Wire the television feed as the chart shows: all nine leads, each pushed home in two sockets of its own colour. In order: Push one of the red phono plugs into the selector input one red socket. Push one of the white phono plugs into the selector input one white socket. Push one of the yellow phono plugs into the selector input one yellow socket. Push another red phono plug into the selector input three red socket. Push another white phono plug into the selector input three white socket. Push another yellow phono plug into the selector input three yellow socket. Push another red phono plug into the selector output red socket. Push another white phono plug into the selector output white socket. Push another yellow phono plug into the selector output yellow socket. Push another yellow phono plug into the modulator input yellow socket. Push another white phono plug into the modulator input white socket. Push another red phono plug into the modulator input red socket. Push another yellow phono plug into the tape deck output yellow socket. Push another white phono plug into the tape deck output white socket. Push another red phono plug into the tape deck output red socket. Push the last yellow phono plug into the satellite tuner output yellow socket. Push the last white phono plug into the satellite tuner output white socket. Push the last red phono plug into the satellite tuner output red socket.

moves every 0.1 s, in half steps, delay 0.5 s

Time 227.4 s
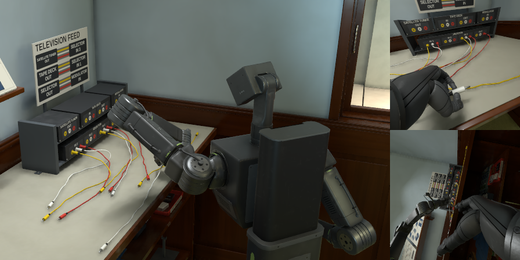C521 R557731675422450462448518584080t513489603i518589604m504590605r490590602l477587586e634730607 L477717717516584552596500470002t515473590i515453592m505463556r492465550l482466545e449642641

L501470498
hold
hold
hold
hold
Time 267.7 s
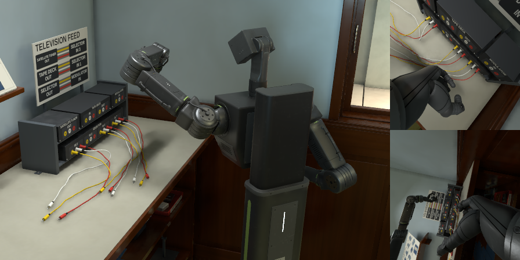C521 R563716754422450462448518583080t513489603i518589604m504590605r490590602l477587586e640717686 L453665803503558581548428550011t514477591i514444592m506463563r492466556l482467550e450623706

R503444499e500444500 L503442499e500444500
R501444498e500446500 L501444498e500444500
R501446498e500446500 L501444498e500446500
R501444498e500446500 L501444498e500446500
R501446498e500446500 L501444498e500446500
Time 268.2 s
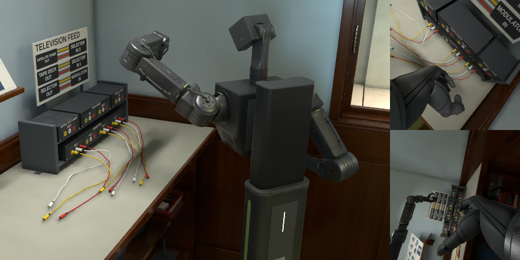C521 R563704754422450462448518583080t513489603i518589604m504590605r490590602l477587586e640705686 L453653803503558581548428550011t514477591i514444592m506463563r492466556l482467550e450612706

R501444498e500446500 L501444498e500446500
R501446498e499448502 L503446499e500446500
R503444499e500448500 L503444499e500446500
R503448499e499448502 L503446499e499448502
R503448499e499448502 L501446498e500448500
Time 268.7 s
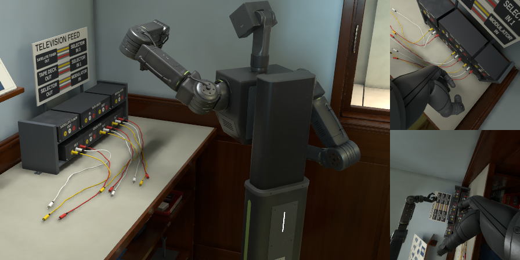C521 R562693754422450462448518583080t513489603i518589604m504590605r490590602l477587586e641694686 L452642803503558581548428550011t514477591i514444592m506463563r492466556l482467550e450601706

R501448498e499448502 L501448498e500448500
R501446498e500448500 L501446496e500448500
R501448498e499448502 L503448497e500448500
R501446498e499448502 L503446497e500448500
R503448499e499448502 L503446499e499448502
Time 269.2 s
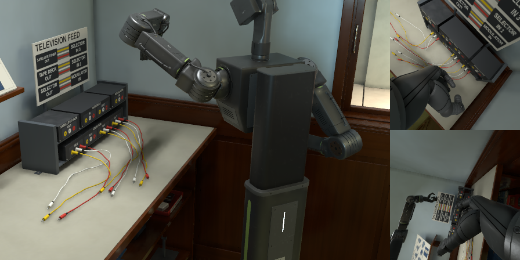C521 R563682754422450462448518583080t513489603i518589604m504590605r490590602l477587586e641683686 L453631803503558581548428550011t514477591i514444592m506463563r492466556l482467550e450589706

R503446499e500448500 L501446498e499448502
R503450499e497448501 L501448498e499448502
R501456498e496450501 L501454498e499448502
R501466498e495458503 L501464498e497456501
R501476498e497472501 L503476499e499470502
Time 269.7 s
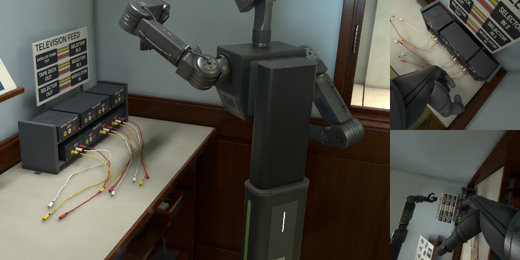C521 R562671754422450462448518583080t513489603i518589604m504590605r490590602l477587586e641672686 L453620802503558581548428550011t514477591i514444592m506463563r492466556l482467550e450579706

hold
hold
hold
hold
hold
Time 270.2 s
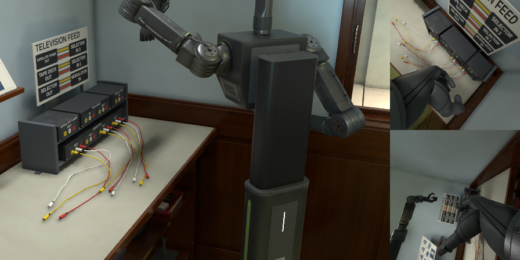C521 R563662754422450462448518583080t513489603i518589604m504590605r490590602l477587586e640662686 L452611803503558581548428550011t514477591i514444592m506463563r492466556l482467550e450568706

L505504497499502497500
L515518501496504494500
L530540504493508489500
L547562505491512484500e490536524
L566586505486516478500e485554531
L582606502484518471500e483568537
L601620496482522466500e485582539
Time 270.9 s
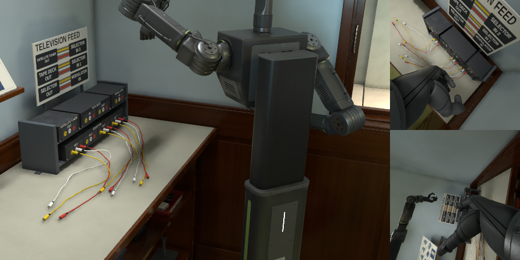C521 R562661754422450462448518583080t513489603i518589604m504590605r490590602l477587586e640660686 L453610803503558581548428550011t514477591i514444592m506463563r492466556l482467550e450566706

L618632487480524459500e485598539
L633638475476526452500e487612538
L646640463474526445500e490626535
L655636449474524439500e495640528
L661628436474522434500e498652512
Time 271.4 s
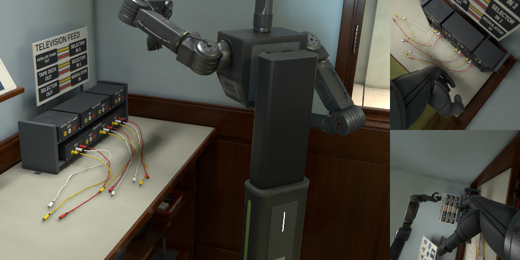C521 R563661754422450462448518583080t513489603i518589604m504590605r490590602l477587586e640660686 L463624804517563576544426552011t514477591i514444592m506463563r492466556l482467550e448574711

L665614425475518430500e508664503
L664596416474516426500e513666486
L657578410476510422500e523670470
L645560408474506420500e531668453
L633542408474500420500e540664438
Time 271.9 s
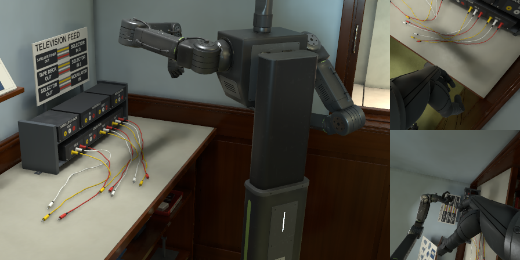C521 R563661754422450462448518583080t513489603i518589604m504590605r490590602l477587586e640660686 L491652798550563559528424558011t514477591i514444592m506463563r492466556l482467550e446597719

L615528410476494422500e548656421
L596516416476488427500e555644407
L577508421476484428500e561630396
L560502429476480433500e563614388
L543500434477476437500e564596385
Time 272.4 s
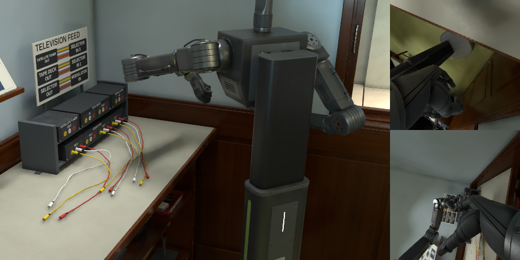C521 R563661754422450462448518583080t513489603i518589604m504590605r490590602l477587586e640660686 L524671781582539543496430571011t514477591i514444592m506463563r492466556l482467550e449630717

L531502441477474444500e565578383
L518502447479474451500e564562385
L508504452481474458500e562548392
L502506456481474464500e555534398
L498508461482476471500e550524409
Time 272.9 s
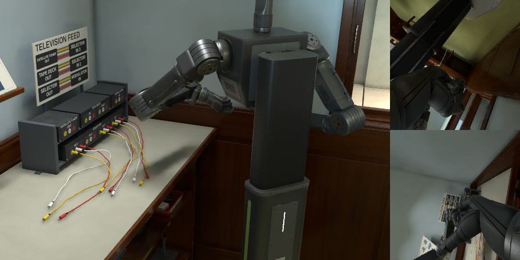C521 R563661754422450462448518583080t513489603i518589604m504590605r490590602l477587586e640660686 L544674764589502546459455580011t514477591i514444592m506463563r492466556l482467550e459658699

L496508467485480476500e543514424
L494506473487484481500e536508438
L494506479490488486500e526504454
L496504486494492492500e519504468
L498502493497494495500e510502482
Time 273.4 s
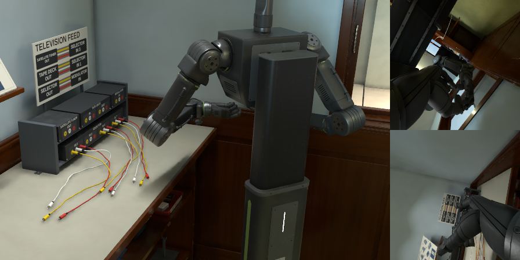C521 R563661754422450462448518583080t513489603i518589604m504590605r490590602l477587586e640660686 L547674754576482563435486575011t514477591i514444592m506463563r492466556l482467550e471671676

hold
hold
hold
hold
hold
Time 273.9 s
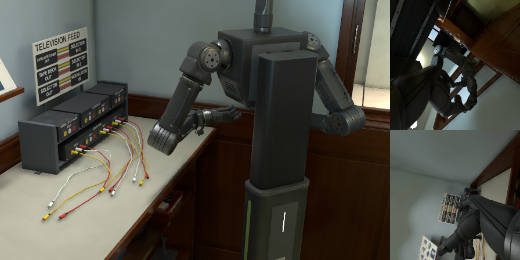C521 R563661754422450462448518583080t513489603i518589604m504590605r490590602l477587586e640660686 L546675749566479573426501567011t514477591i514444592m506463563r492466556l482467550e478673664

L498500499
hold
hold
L500500500
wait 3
L497490501502496494500
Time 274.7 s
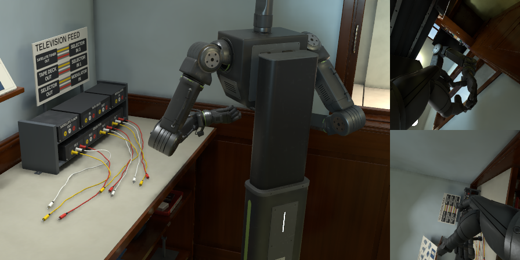C521 R563661754422450462448518583080t513489603i518589604m504590605r490590602l477587586e640660686 L545675749564479574425502566011t514477591i514444592m506463563r492466556l482467550e478673662

L492472504506486483500e529506478
L477448505509472467500e555510455
L455430502513456454500e585510430
L423422495516438446500e607502407
L390428482517420444500e628486391
L359446461513408448500e639466382
L343466439507402456500e641448383
L343486420500404468500e633436393
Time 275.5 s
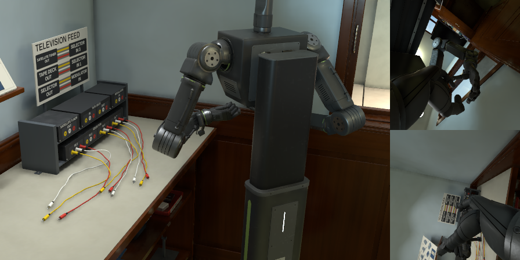C521 R563661754422450462448518583080t513489603i518589604m504590605r490590602l477587586e640660686 L543670750555470578420509559011t514477591i514444592m506463563r492466556l482467550e482674660

L362496413494414479500e616432413
L393502422494432487500e591440436
R499500502 L431502443494454492500
hold
L485502489
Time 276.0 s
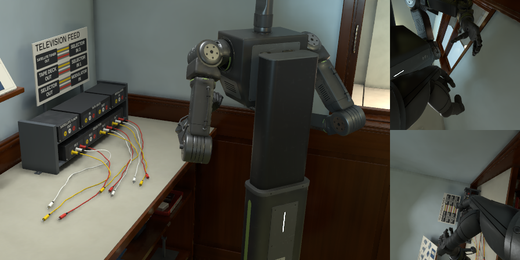C521 R563661754422450462448518583080t513489603i518589604m504590605r490590602l477587586e640660686 L516657745492454588408537511011t514477591i514444592m506463563r492466556l482467550e505670639

hold
hold
hold
hold
B500501504
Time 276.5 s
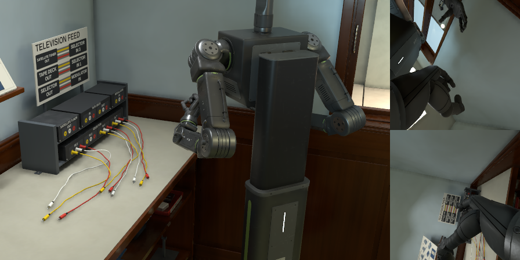C521 R563661753422450462448518583080t513489603i518589604m504590605r490590602l477587586e640660686 L498657732457459580413543475011t514477591i514444592m506463563r492466556l482467550e521660625

B500503513
B499506526
B499509539
B499511550
B499513560
B498515568
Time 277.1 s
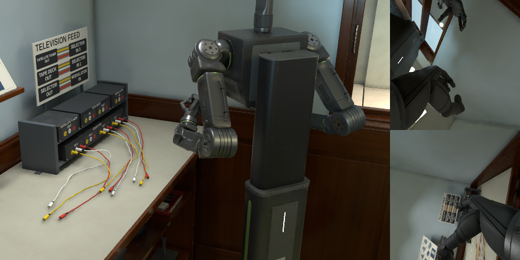C521 R562661753423450461447518583080t513489603i518589604m504590605r490590602l477587586e640660687 L497657731455459579414543474011t514477591i514444592m506463563r492466556l482467550e522659625

B498517573
B498517576
B498517576
B497517574
B498516570
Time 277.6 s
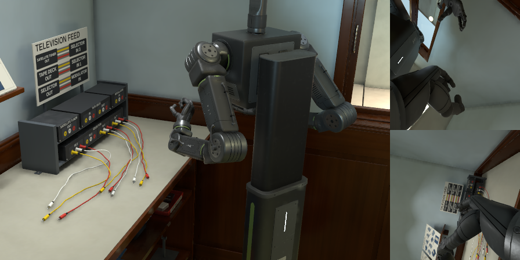C521 R546661749431450448433518572080t513489603i518589604m504590605r490590602l477587586e635660695 L486657715442459570420543459011t514477591i514444592m506463563r492466556l482467550e528659616

B498514563
B499512554
B499510544
B499507532
B499504518
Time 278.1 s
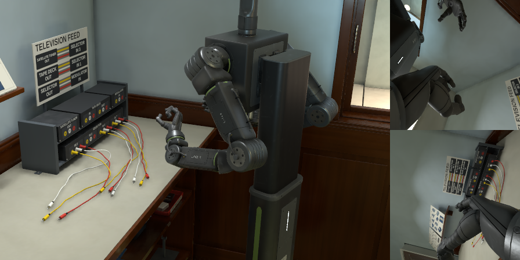C521 R522661735448450431416518551080t513489603i518589604m504590605r490590602l477587586e622660709 L473657687425459552434543439011t514477591i514444592m506463563r492466556l482467550e542659603

B500502508
B502502510
B503504521
B504506534
B505508546
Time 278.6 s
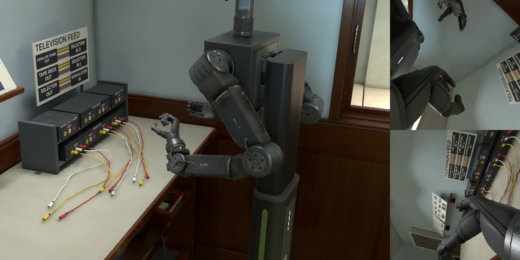C521 R510661724460450423409518536080t513489603i518589604m504590605r490590602l477587586e612660715 L470657668417459538445544428011t514477591i514444592m506463563r492466556l482467550e553659596

B506511557
B507513566
B508513572
B508514576
B508515577
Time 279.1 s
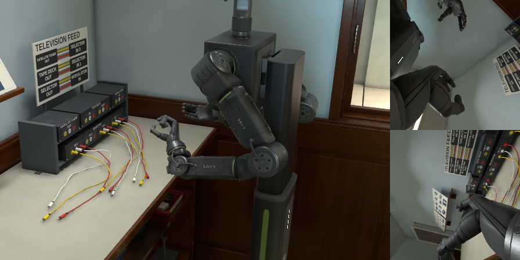C521 R504661720466450421406518529080t513489603i518589604m504590605r490590602l477587586e607660718 L469657661414459532451543424011t514477591i514444592m506463563r492466556l482467550e556659596

B508514576
B508513573
B507513568
B507512560
B506509551
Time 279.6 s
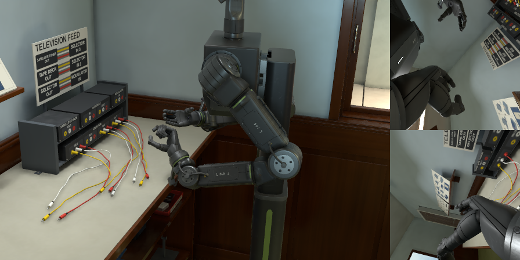C521 R487661701488450415402518504080t513489603i518589604m504590605r490590602l477587586e588660726 L468657635409459509472543414011t514477591i514444592m506463563r492466556l482467550e568659594

B504507540
B503505527
B502503514
hold
hold
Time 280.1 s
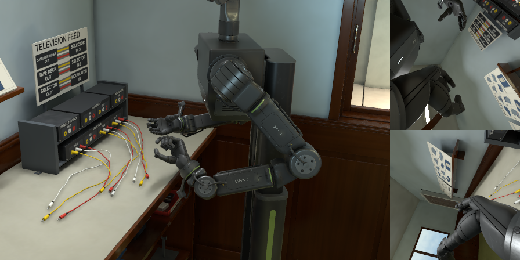C521 R475661678509450414404518479080t513489603i518589604m504590605r490590602l477587586e566660728 L473657610410459486495543410011t514477591i514444592m506463563r492466556l482467550e581659596

B500500500
Rm499498500
Ri498500500m499484499r500491501l500499501
Ri497500500m500459486r500464495l501481506
Ri496500500m502451466r502446473l505455497
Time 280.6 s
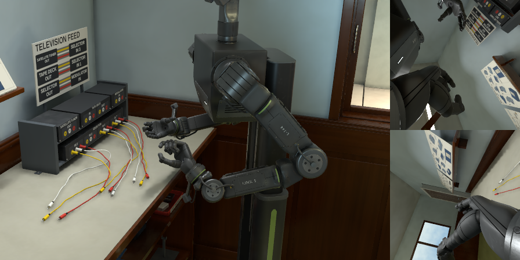C521 R473661672515450415406518472080t513489603i518589604m504590605r490590602l477587586e559660728 L476657603411459479501543410011t514477591i514444592m506463563r492466556l482467550e585659598

Ri497500500m502465460r502454457l506448473
Ri498500500m502485471r502478462l504465461
Rr501496479l501488468
Rm500499496l500500487
Ri500499500m500500498r500500495l500501494
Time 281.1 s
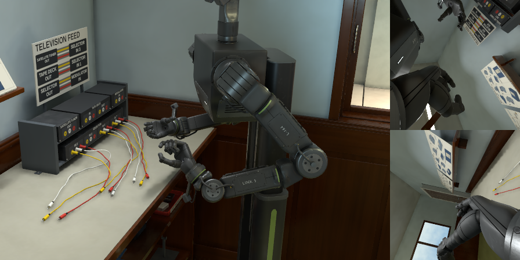C521 R473661672515450415406518472073t513489603i516589604m503562600r489568602l477577591e559660728 L476657603411459479501543410011t514477591i514444592m506463563r492466556l482467550e586659598

R496510507507500498500t500506501i500494501
R490524516521500494500t500509499i500490497
R485538527534500493500t500511495i500486490
R482544530541500491500t500513489i500487487
R481546532545500492500t500512488i500489490
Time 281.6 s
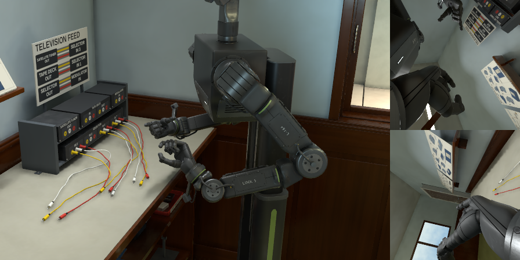C521 R473661672515450415406518472061t513489603i513589604m505537563r492533559l482532553e559660728 L476657603411459479501543410011t514477591i514444592m506463563r492466556l482467550e585659598

R479548531546500494500t500512491i500490495
R479548531548500495500t501511496i501490499
R480548529547500497500t501510498i501489500
R482548530549500500500t501510499i500495500
R482548528548500501500i500497500
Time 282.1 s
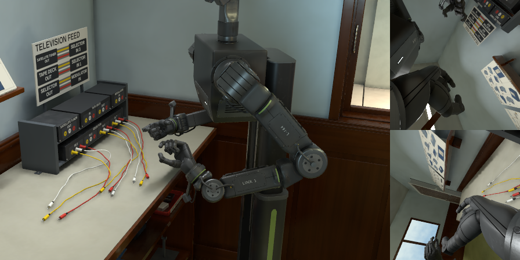C521 R471667676514465407407526476036t513505597i513571594m505537563r492533555l482533550e557658734 L476657603411459479501543410011t514477591i514444592m506463563r492466556l482467550e586659598

R482548528547500503500t500501499i501495498m500500499l501500499
R481548525547500503500t499495500i500498500m500499500l501500500
R481548525549500506500t500499500m500499500
R483548526548500508500t501503501m500500501
R483548524547500512500t501504500
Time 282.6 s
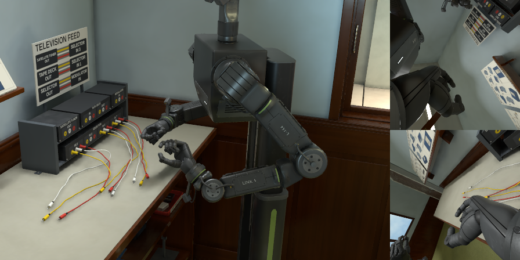C521 R467678682514497401407535486014t514520591i514558592m505537563r492533555l482533550e552653746 L476657604411459479501543410011t514477591i514444592m506463563r492466556l482467550e586659598

R483548524546500513500t500504499i501495498m500501499
R484550522545500515500t501510496i502489495m500500497r500500498l500500498
R484550522545500515500t500501500i500501500m499500500r500501500l500500501
R485550520545500517500m500500501l500500501
R485552520544502519500i499507503r500500501l500500501
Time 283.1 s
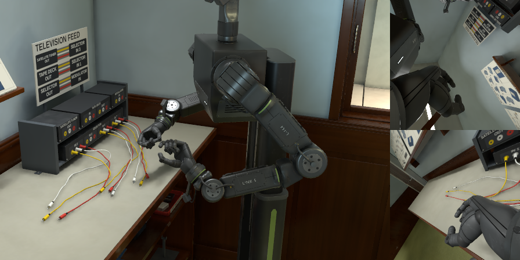C521 R463690688513531406406535498012t514521591i514556592m505536563r492533555l482533550e546648756 L476657604411459479501543410011t514477591i514444592m506463563r492466556l482467550e586659598

R487552519544502521500t500497501
R490554518543500523500
R490556516540500524500
R489558513538500524500
R492556510532500519500
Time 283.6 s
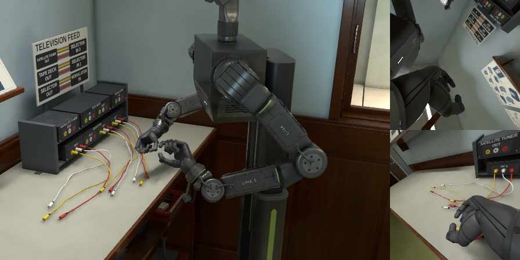C521 R460701693508560420403524507007t515525590i515554591m505537562r492534555l482533550e544649757 L476657604411459479501543410011t514477591i514444592m506463563r492466556l482467550e586659598

R496548507521500513500
R496536505
hold
hold
hold
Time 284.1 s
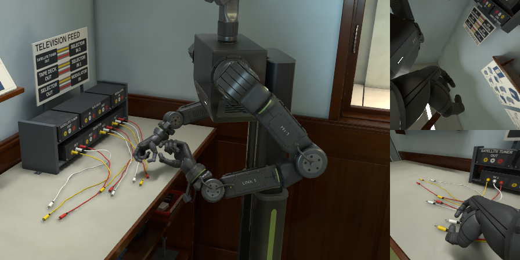C521 R458713697497580441401505512010t515523591i515556592m505537562r492534555l482533550e549656747 L476657604411459479501543410011t514477591i514444592m506463563r492466556l482467550e586659598

hold
hold
hold
hold
R499500497
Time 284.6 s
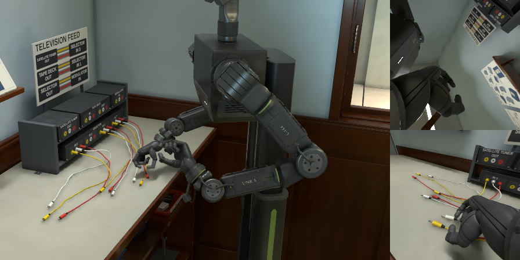C521 R457719698493584446401500512010t515523591i515556592m505537562r492534555l482533550e549658743 L476657604411459479501543410011t514477591i514444592m506463563r492466556l482467550e586659598

hold
hold
R498500499
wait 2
R497502495
R495508477
R492514455
R489520437
R488526428
R491536438
R492542455
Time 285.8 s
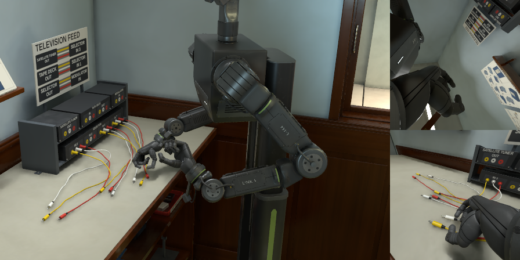C521 R457719698493584446401500512010t515523591i515556592m505537562r492534555l482533550e549659743 L476657604411459479501543410011t514477591i514444592m506463563r492466556l482467550e586659598

R496542473
R499536491
R500522506
R502510520
R504504527
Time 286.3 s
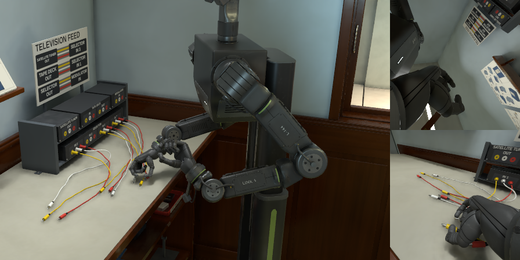C521 R455724687493584446401500512010t515523591i515556592m505537562r492534555l482533550e548666732 L476657603411459479501543410011t514477591i514444592m506463563r492466556l482467550e586659598

R504504527
R502504520
hold
hold
Rt499500500
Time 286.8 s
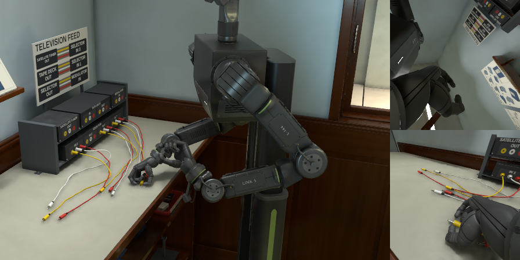C521 R454730685493584446401500512010t515523591i515556592m505537562r492533555l482533550e546668730 L476657603411459479501543410011t514477591i514444592m506463563r492466556l482467550e586659598

R499502502t499503500i500497500
Rt499505500i500495500
hold
Ri500495500
Ri500495500
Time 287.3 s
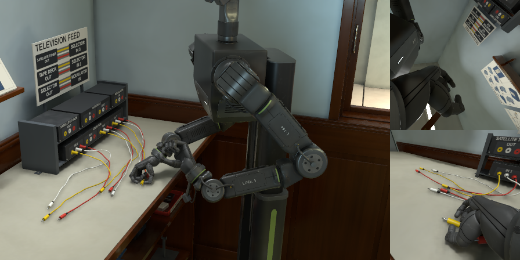C521 R455730688493584446401500512010t515523590i515555591m505537562r492533555l482533550e546666733 L476657603411459479501543410011t514477591i514444592m506463563r492466556l482467550e585659598

Rt499500500
Rt499497500
Rt499501499i500497499m500500499
Rt500504498i501496498m500500497r500500498l500500498
Rl501500498
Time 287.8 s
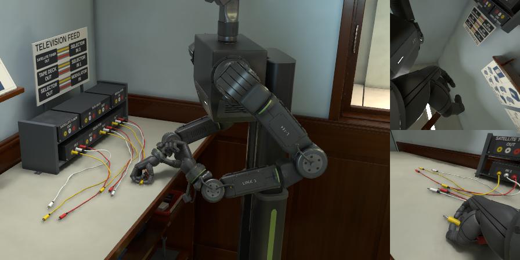C521 R455730689493584446401500512004t515527590i515551591m505537562r492533555l482533550e546666733 L476657603411459479501543410011t514477591i514444592m506463563r492466556l482467550e585659598

Rm500500497r500500497
Rt500504499i501496499m500500497l501500498
Rr500500498
Rm500500497r500500498l500500498
hold
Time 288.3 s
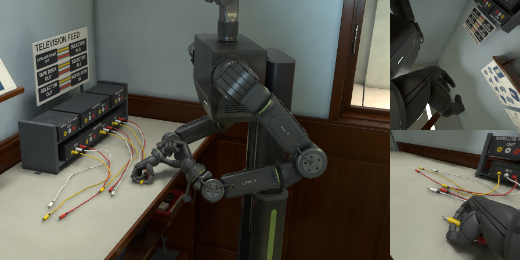C521 R455730689493584446401500512002t515527590i515547591m505537561r492533555l482533550e546666733 L476657603411459479501543410011t514477591i514444592m506463563r492466556l482467550e585659598

Rt500505499i500496498m500500498r500500498l500500498
hold
hold
Rt500504499i500497498r500501500
Rt500500499i500502499m500500503r500500501l500500501
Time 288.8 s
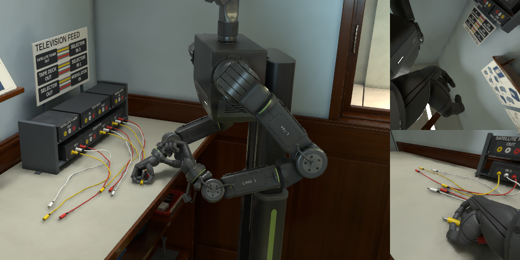C521 R455730689493584446401500512002t515527590i516547592m506537557r492533551l482533547e546666733 L476657603411459479501543410011t514477591i514444592m506463563r492466556l482467550e586659598

Rt499497501i499507500m500500505r500500505l500500504
Rt499496501i499508500m500500504r500500504
Rt499495501i499508500r500500503
Rt499495501i499506501m500500503r500500502
Ri499504501l500500501
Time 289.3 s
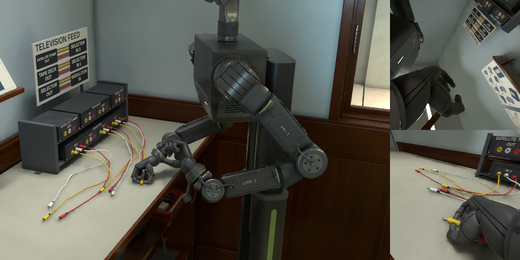C521 R455730689493584446401500512001t515528590i516547592m506537555r492533550l482533545e546666733 L476657603411459479501543410011t514477591i514444592m506463563r492466556l482467550e586659598

Rt499497501l500500501
R499502502t499499500r500501501
R500502506t500503499i501497499r500501500
R499502508t500504499i501496499m500500497r500500498l501500498
Rt500504499
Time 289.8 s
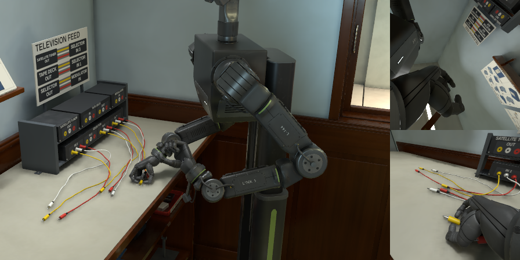C521 R455730689493584446401500512009t515524590i515556591m506537560r492533554l482533549e546666733 L476657603411459479501543410011t514477591i514444592m506463563r492466556l482467550e585659598

R499502504t499499501i499501501m500500501r500500501l500500501
Rt499497501i499502501
Rt499496501l500500502
Rt499502501i500496501
Rt500503501
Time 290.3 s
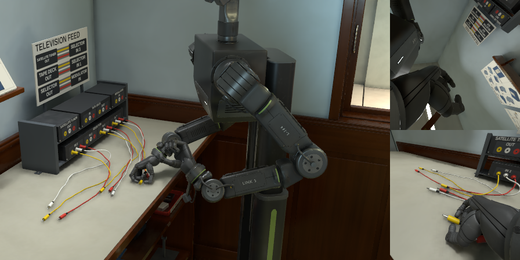C521 R455730689493584446401500512008t515525590i515555591m506537561r492534555l482533549e546666734 L476657603411459479501543410011t514477591i514444592m506463563r492466556l482467550e586659598

hold
Rt500503500i501495500
Ri501495500
Rt499502500i500495500
Rt499499499i500498499
